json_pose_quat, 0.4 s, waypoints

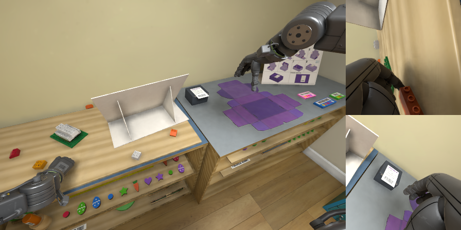R 503 -349 335, 0 0 -100, 100 0 0, 81, tips 13 -10 103, 18 89 104, 3 90 105, -11 90 102, -24 88 86. L 478 372 25, 34 62 -71, -88 47 -1, 30, tips 13 -8 105, 12 -66 105, 5 -37 62, -8 -33 56, -18 -33 50. Base. Head -12 43. Camera 134 -17 568, 72 -15 -68, -20 -98 0
{"right": {"position": [0.503, -0.349, 0.335], "rotation": [0.001, 0.707, 0.707, 0.001], "gripper": 0.081, "thumb": [0.013, -0.010, 0.103], "index": [0.018, 0.089, 0.104], "middle": [0.003, 0.090, 0.105], "ring": [-0.011, 0.090, 0.102], "little": [-0.024, 0.088, 0.086]}, "left": {"position": [0.478, 0.372, 0.025], "rotation": [0.329, -0.476, 0.792, 0.193], "gripper": 0.030, "thumb": [0.013, -0.008, 0.105], "index": [0.012, -0.066, 0.105], "middle": [0.005, -0.037, 0.062], "ring": [-0.008, -0.033, 0.056], "little": [-0.018, -0.033, 0.050]}, "base": [0.000, 0.000, 0.000], "head": [-0.204, 0.743]}

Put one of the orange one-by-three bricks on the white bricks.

{"right": {"position": [0.503, -0.350, 0.335], "rotation": [-0.001, 0.707, 0.707, 0.000]}, "left": {"position": [0.480, 0.371, 0.046], "rotation": [0.292, -0.507, 0.789, 0.187], "gripper": 0.014, "thumb": [0.013, -0.023, 0.103], "index": [0.014, -0.052, 0.103], "middle": [0.005, -0.037, 0.057], "ring": [-0.008, -0.034, 0.052], "little": [-0.017, -0.033, 0.047]}}
